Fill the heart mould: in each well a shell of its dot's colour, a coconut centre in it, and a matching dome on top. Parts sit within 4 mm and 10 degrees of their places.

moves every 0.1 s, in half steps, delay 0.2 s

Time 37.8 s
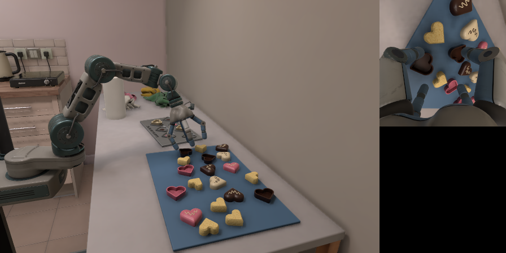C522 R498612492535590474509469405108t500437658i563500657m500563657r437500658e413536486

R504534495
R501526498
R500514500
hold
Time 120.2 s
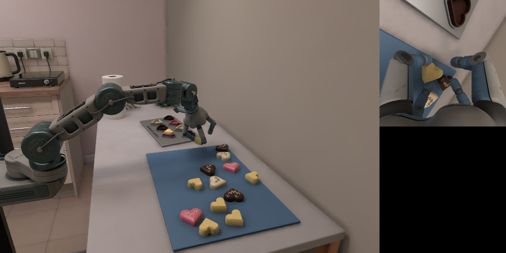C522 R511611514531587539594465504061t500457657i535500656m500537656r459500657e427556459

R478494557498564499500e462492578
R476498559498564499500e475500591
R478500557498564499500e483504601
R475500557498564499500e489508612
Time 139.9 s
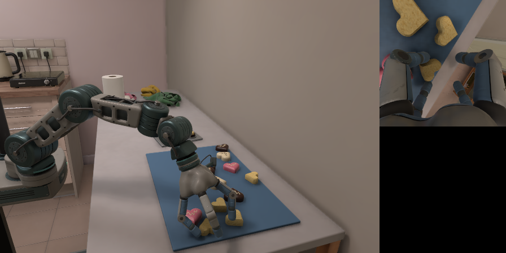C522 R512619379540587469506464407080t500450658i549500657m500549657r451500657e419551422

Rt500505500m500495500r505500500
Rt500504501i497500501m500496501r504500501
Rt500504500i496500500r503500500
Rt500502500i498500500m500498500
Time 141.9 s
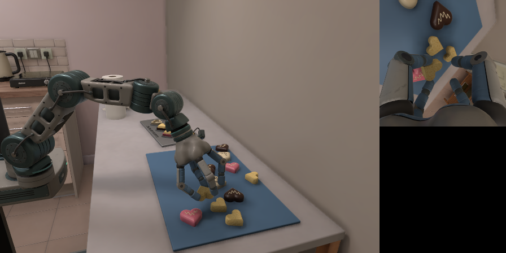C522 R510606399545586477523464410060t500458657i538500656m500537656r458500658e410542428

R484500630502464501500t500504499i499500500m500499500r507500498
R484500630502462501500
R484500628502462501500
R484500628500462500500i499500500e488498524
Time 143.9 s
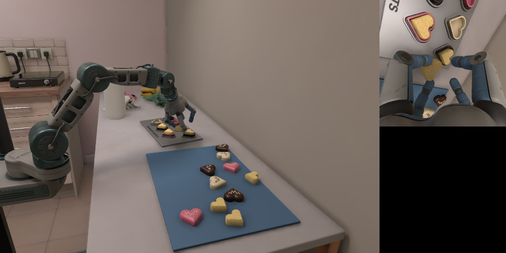C522 R489606539530587540593465506059t500458657i537500656m500536656r459500657e412540468

R483514601501470498500
R487522571503478500500
R492526543503488500500
R499518517
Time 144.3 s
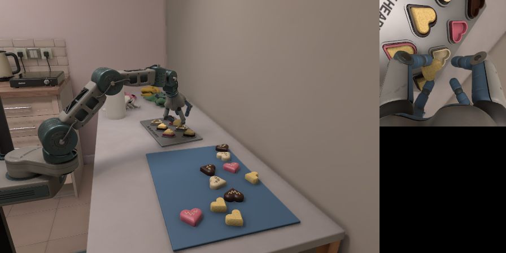C522 R485608562520587545589465528059t500458657i537500656m500536656r459500657e419546483

R499506504500498500500
hold
hold
hold
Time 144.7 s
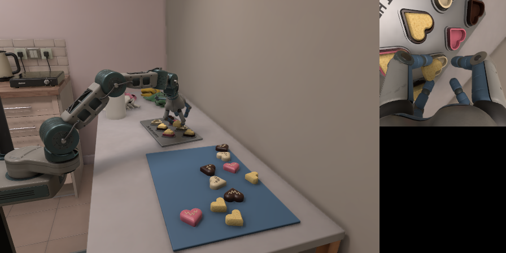C522 R484611566518587546588465531059t500458657i537500656m500536656r459500657e421549487

R500500500
R502500501
R509502511500502500500
R517504520
R524508528500502500500
R525512529501504498500e521532528
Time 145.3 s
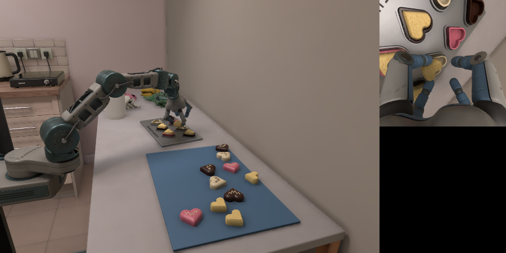C522 R485611567519587546589465530059t500458657i537500656m500536656r459500657e421550488

R519516521e514526520
R511516509
R503514503
R500514500
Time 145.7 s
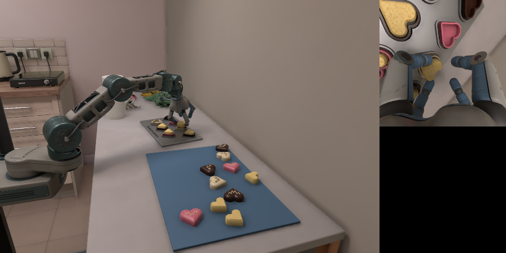C522 R490614572520587546589465528059t500458657i537500656m500536656r459500657e425555493

R500510500
hold
hold
hold
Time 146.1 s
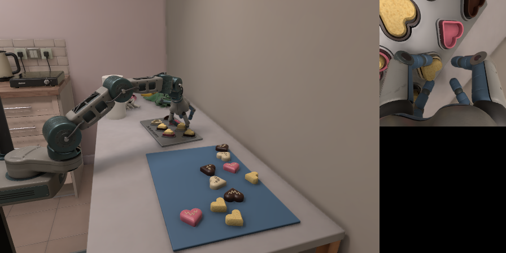C522 R490616572520586546589464528059t500458657i537500656m500536656r459500657e425556494

Rt500502500r503500499
Rt500501500r499500500
R502498501t500498500i502500500m500502500r498500500
Rt500496500i505500500m500505500r496500500
R499498502t500493500i509500501m500510501r495500500
R500498500t500494500i509500501m500510501r495500500
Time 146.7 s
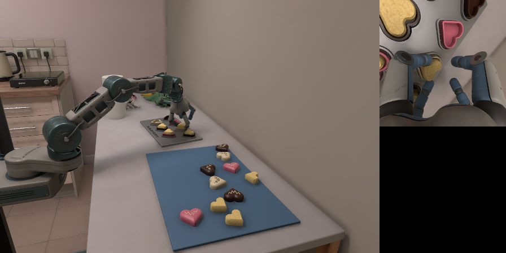C522 R490616572520586546589464528060t500457657i537500656m500536656r456500657e425556494

R500498500t500498500i507500501r497500500
Rm500504500
hold
Rm500502500
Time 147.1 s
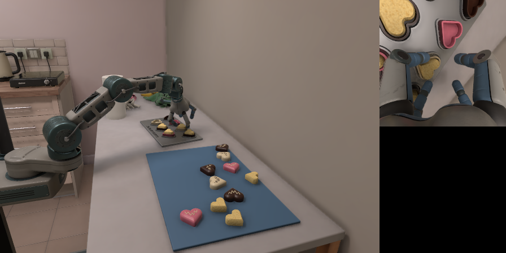C522 R490616573520586546589464528077t500450657i546500657m500546657r452500657e425556494

Ri501500500
R500488497
R501468493
R507456470500506500500
R515458436499514502500
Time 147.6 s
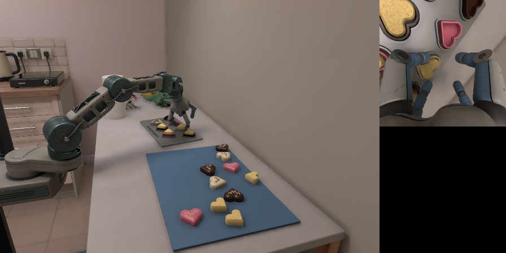C522 R490614572520586546589464528078t500451657i548500657m500549657r452500657e425556494

R523472402499522502500t500499500i501500500r499500500
R527486381500526500500
R529496373500526500500
R529498373500526500500e479478422
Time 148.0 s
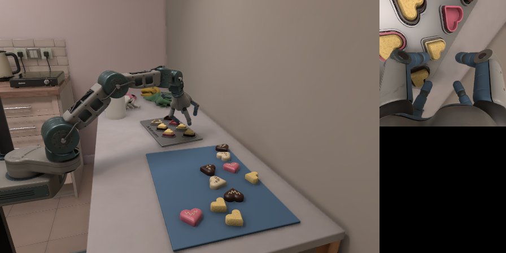C522 R494607557525587543592465518079t500451657i549500657m500549657r451500657e423550486

R531500374500528500500e483486428
R529500373499528502500
R529500373499526502500
R529500373500526500500
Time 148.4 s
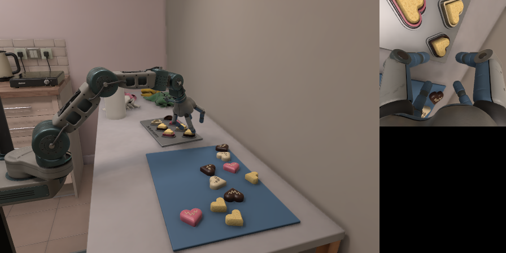C522 R500606530533586538593464499079t500450657i549500657m500549657r451500657e418545470

R530500371500528500500
R529498370500528500500
R529500373497528500500
R529500373497528500500
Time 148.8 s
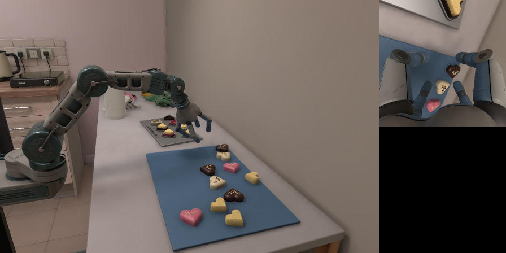C522 R507606503540586531592465481079t500450657i549500657m500549657r451500657e415541457

R528500374500526500500
R528500371500526500500e500508450
R528500371500528500500e503512453
R528500374500528500500
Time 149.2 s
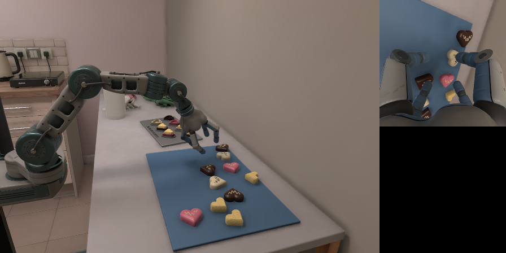C522 R513606477545587522586465464079t500450657i549500657m500549657r451500657e414540448

R528500374500528500500
R528500371500528500500
R528498371498528499500
R526500373498526499500
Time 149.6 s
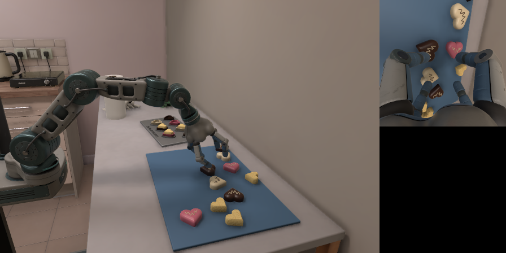C522 R518607449548587513577465447079t500450657i549500657m500549657r451500657e415542438

R526502380498526499500
R523508389500524500500
R518516413500518500500e523532470
R512526445498512499500e514528478
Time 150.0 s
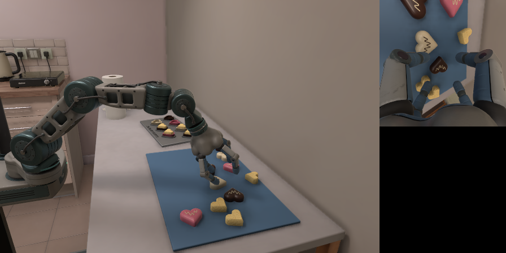C522 R524607423550587503566465434079t500450657i549500657m500549657r451500657e419547430

R506524471498508499500e506516490
R502512491
R501502498
hold
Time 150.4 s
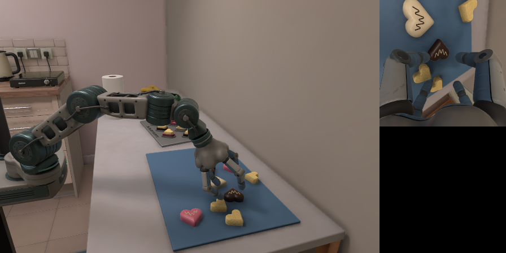C522 R526611412550587499560465429079t500450657i549500657m500549657r451500657e423552426

hold
R499504489
R499510476
R499524470
R499534476
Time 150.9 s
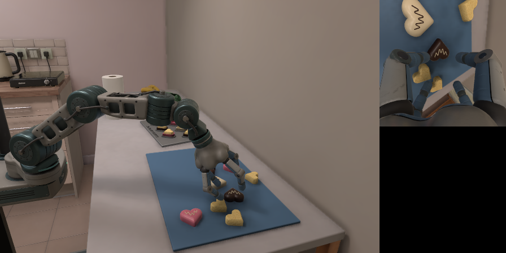C522 R526611412550587499560464429079t500450657i549500657m500549657r451500657e423552425

R500534487
R500528494
R500518500
hold
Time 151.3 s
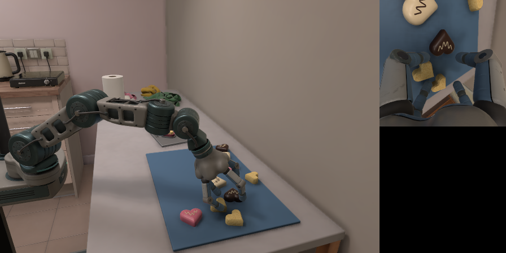C522 R526617407550587499560464429079t500450657i549500657m500549657r451500657e423555422

hold
Ri499500500r501500500
Rt500504499i494500499m500495499r506500499
Rt500505500i496500500m500496500r504500500
Ri496500500r505500500
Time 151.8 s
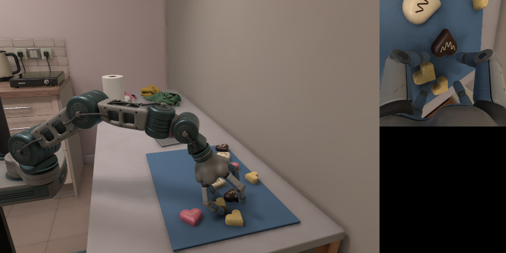C522 R526620407550587499560464429079t500451657i549500657m500549657r451500657e423555422

Rt500504501i496500501m500497501r504500501
Rt500504500m500496500
Rt500502500i497500500m500497500r503500500
Rt500503499i496500499m500496499r506500498
Rt500502499
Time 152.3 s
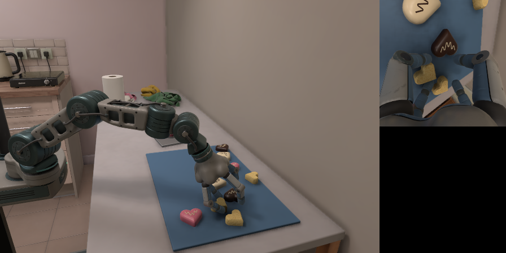C522 R526620407550587499560464429068t500456658i543500657m500543657r456500658e423555422

Rt500505499i495500499m500495499r508500498
Rr506500499
hold
Rr506500499
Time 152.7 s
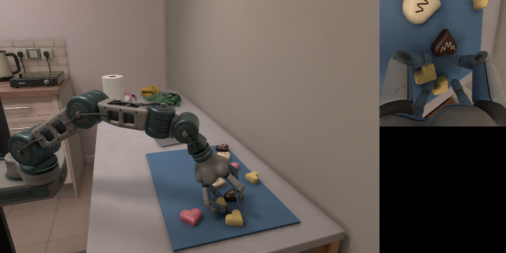C522 R526620407550587499560464429064t500457657i539500657m500540656r458500657e423555422

hold
hold
R497476503
R495452509500502500500
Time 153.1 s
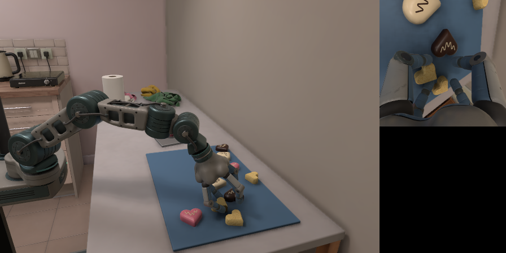C522 R526620407550587499560464429061t500458657i537500656m500537656r458500657e423555422

R479436534500510500500
R460440566500518500500
R443458598500526500500
R431478612499532502500
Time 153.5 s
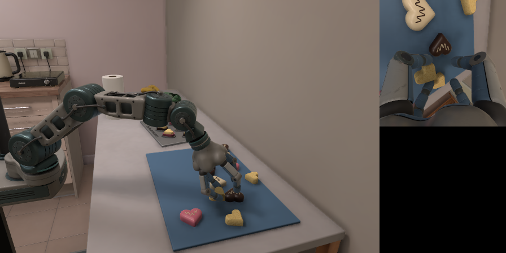C522 R523610411550586497557464426061t500458657i537500656m500537656r458500657e421551425

R427494617500534503500e445452571
R426498618500534503500e455466569
R426500618499536502500e463474571
R426502621499536502500
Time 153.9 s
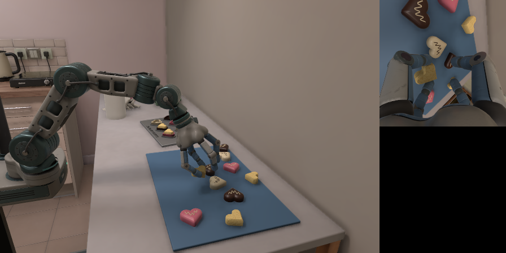C522 R509606434549586487539465415060t500458657i537500656m500537656r458500657e408537439

R426502621499534502500
R427502617499534502500
R434506609499532502500
R441512597499528502500
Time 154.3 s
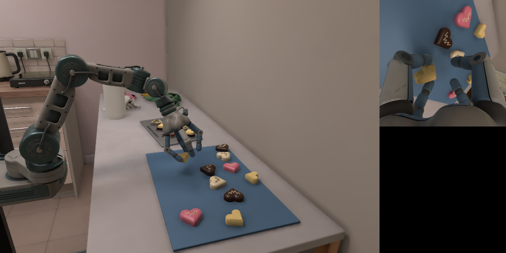C522 R494606458544586475518465408060t500458657i536500656m500537656r458500657e401532453

R456520570500520503500
R471528544500512503500
R487520518499506502500
hold
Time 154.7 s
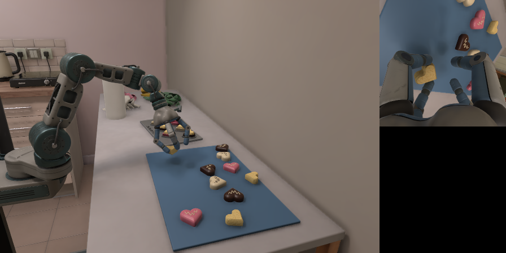C522 R483608475539587468502465406060t500458657i536500656m500537656r458500657e400532466

hold
R500500500
hold
hold
R502514501
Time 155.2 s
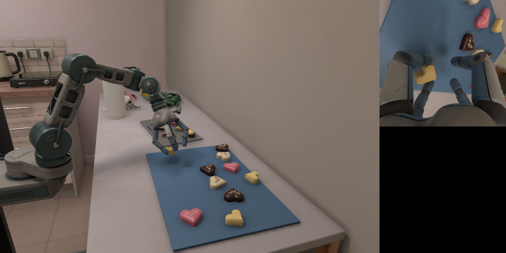C522 R482610476538586467500464407060t500458657i536500656m500537656r458500657e401533468

R503528500
R503538500
R500536500503500500500
R500528500
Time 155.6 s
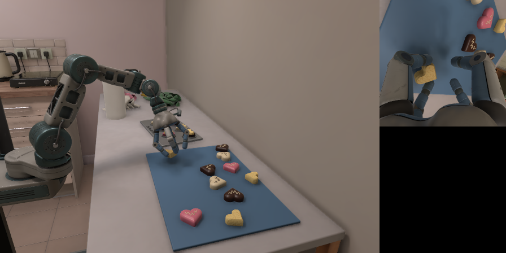C522 R483614476538586467500464407060t500458657i536500656m500537656r458500657e402533468

R498518499
R500510500
hold
hold
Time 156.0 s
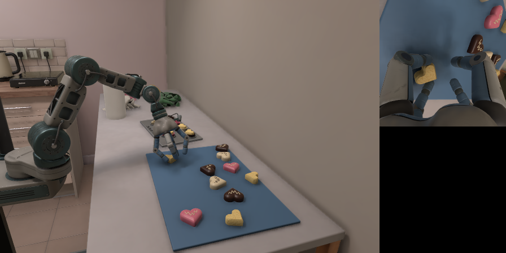C522 R483620477538587468500465406060t500458657i536500656m500537656r458500657e403534468

hold
R501498498t500502500r503500499
Rt500499500r501500500
R500500497t500498500i502500500m500502500r498500500
Rt500496500i505500500m500505500r496500500
Rt500494500i510500501m500509501r493500500
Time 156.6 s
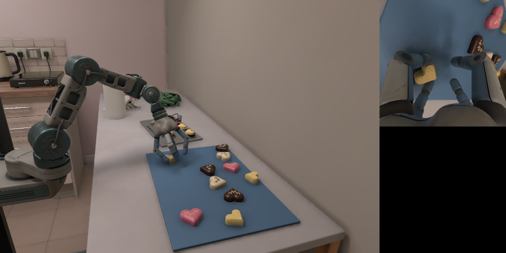C522 R483620476538587468500465406061t500457657i536500656m500537656r457500657e403534468

Rt500494500i509500501m500509501r494500500
Rt500498500i507500501m500507501r497500500
hold
Ri503500500
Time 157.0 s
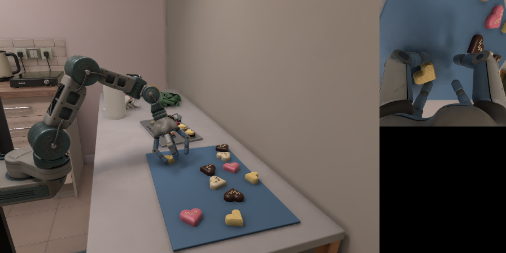C522 R483620476538587468500465406075t500451657i544500657m500544657r452500657e403534468

R502488501499496502500t500501500
R502468501499492502500i501500500m500501500
R502458501500478500500
R502464504500458500500
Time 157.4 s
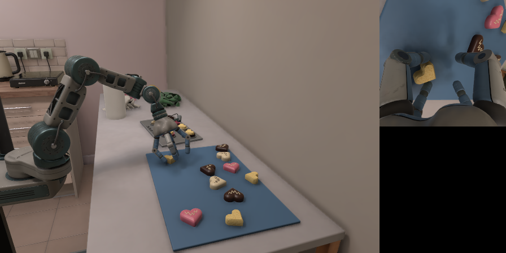C522 R483620476538587468501465406078t500451658i548500657m500548657r451500657e403534468

R500474506502442501500t500494500i506500500m500507500r494500500
R501482508502434501500
R499488510502430501500m500505500
R499492510500428503500r498500500
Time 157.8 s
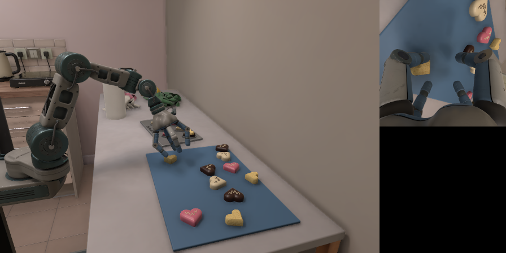C522 R483612478545587479526465410081t500450658i550500657m500550657r450500657e397530461

R499496510500428503500
R497498510502428504500
R492498509502428504500e498508453
R492498509502428501500
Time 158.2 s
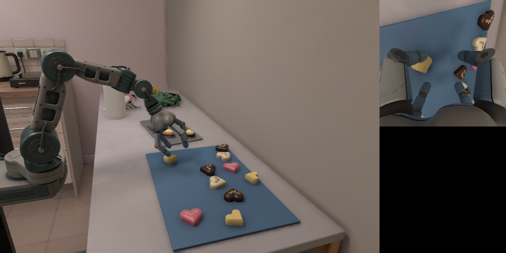C522 R483610480548588503567465435090t500445658i554500657m500554657r446500657e391528450

R491500508502426501500
R489502509500426503500
R488504508499428504500
R486502504500428503500
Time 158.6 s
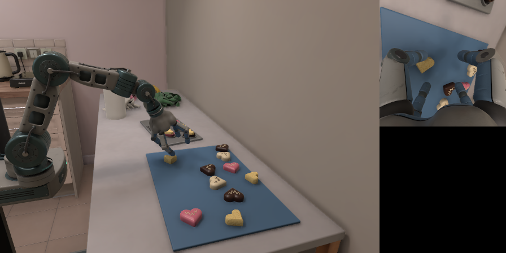C522 R481609483539588526591466477090t500445657i554500657m500554657r446500657e392530442

R486502504500428503500
R485504503499428502500
R485506503499430502500
R486506501499436502500
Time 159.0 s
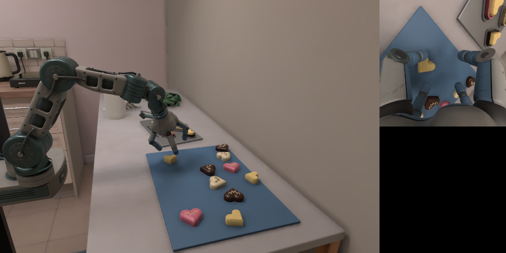C522 R478610485523589539592467521090t500445657i554500657m500554657r446500657e400534439

R487508500499448502500
R490508499499462502500
R493506499499476502500
hold
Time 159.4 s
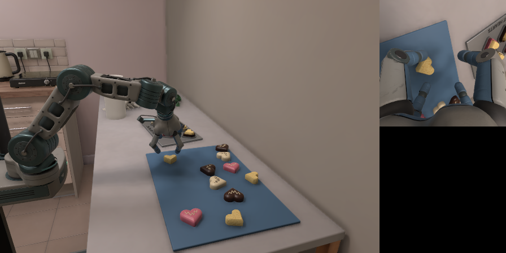C522 R474611485500590544570468564090t500445657i554500657m500554657r446500657e412539439

hold
R500500500502500501500
hold
R500502500500500500500
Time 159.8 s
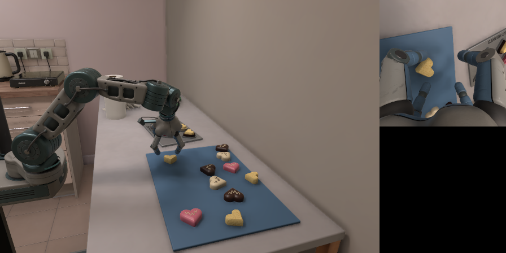C522 R473611485495590543563469572090t500445657i554500657m500554657r446500657e415541439

hold
hold
R507504511500498500500
R510512519500496500500
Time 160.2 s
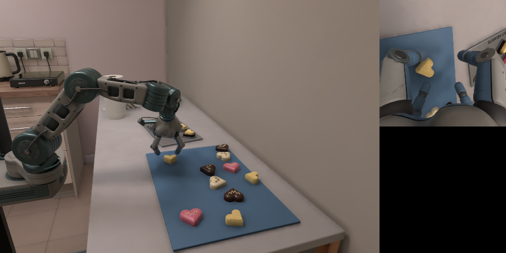C522 R473612485495590543562469572090t500445657i554500657m500554657r446500657e415541439

R510524519500496500500
R507532514500496500500
R503532505
R502526501e501514496
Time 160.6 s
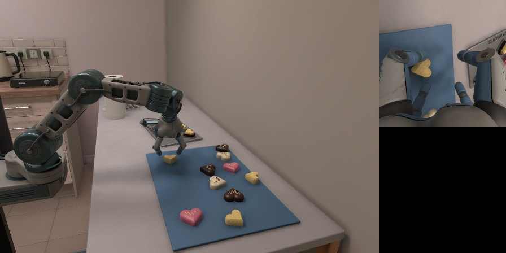C522 R475614488494590543561469573090t500445657i554500657m500554657r446500657e418543441

R500516500
hold
hold
Rt500501500i499500500m500499500r501500500
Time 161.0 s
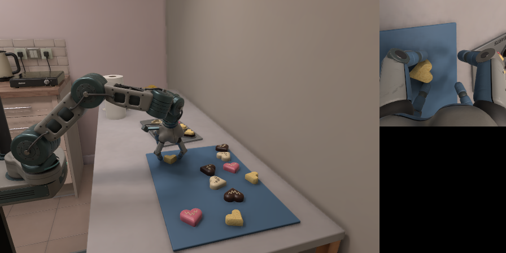C522 R475620489493590543560469574090t500445657i554500657m500554657r446500657e419546441

Rt500504500i494500500m500494500r506500500
Rt500505500i495500500m500495500r505500500
Rt500505500i495500500m500495500r505500500
Rt500505500i496500500m500496500r504500500
